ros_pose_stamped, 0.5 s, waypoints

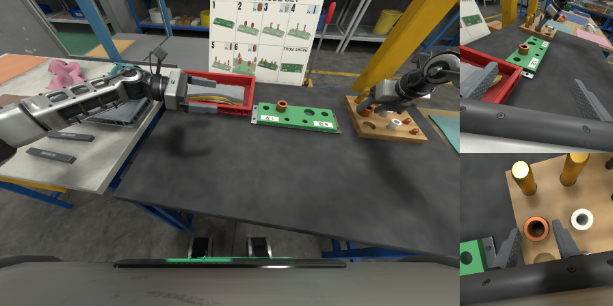R 532 -470 868, 45 -8 -89, -17 -99 0, 47. L 504 51 938, 7 -98 -21, -100 -7 0, 110. Base. Head 0 55. Camera 112 0 1205, 57 0 -82, 0 -100 0
right_pose: {position: {x: 0.5324, y: -0.4701, z: 0.8684}, orientation: {x: 0.969, y: -0.082, z: 0.233, w: 0.019}}
right_gripper: {position: 0.0475}
left_pose: {position: {x: 0.5037, y: 0.0509, z: 0.9377}, orientation: {x: 0.569, y: -0.530, z: 0.461, w: 0.427}}
left_gripper: {position: 0.1100}
base: {forward: 0.0000, left: 0.0000, turn_left: 0.000}
head: {pan: 0.001, tilt: 0.958}

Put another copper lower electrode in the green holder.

right_pose: {position: {x: 0.5324, y: -0.4701, z: 0.8634}, orientation: {x: 0.969, y: -0.082, z: 0.232, w: 0.019}}
